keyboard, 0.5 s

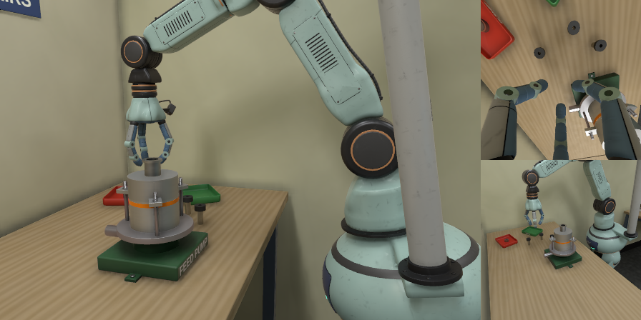R -228 183 903, 1 100 -1, 47 -1 -88, 45, tips 0 -32 147, 25 15 147, -26 15 147. Base. Camera 356, 0 20 98, 100 0 0

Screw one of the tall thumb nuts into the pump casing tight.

> a19 f63 w65 q4 x14 index -1 -1 0 middle 4 -1 0
